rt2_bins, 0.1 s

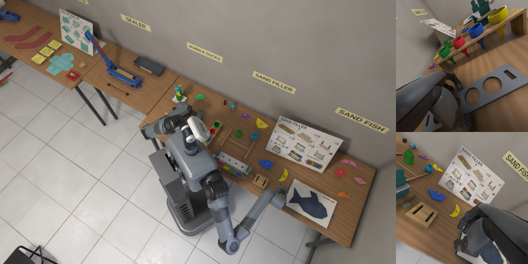R 434 -357 151, -1 0 -100, 92 39 -1, 22, tips 17 27 123, 25 66 125, 6 66 125, -13 40 67. L 295 422 4, 0 -1 -100, -74 67 -1, 34, tips 17 -12 111, 27 -81 112, 6 -43 75, -13 -40 67. Base. Camera -134 -493 1798, 20 42 -89, 86 -50 -5

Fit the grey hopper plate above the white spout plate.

0 128 128 128 128 128 128 196 128 128 128 128 128 128 128 128 128 128 128 128 128 128 128 128 128 128 208 128 120 128 127 133 129 128 128 127 128 128 127 128 128 128
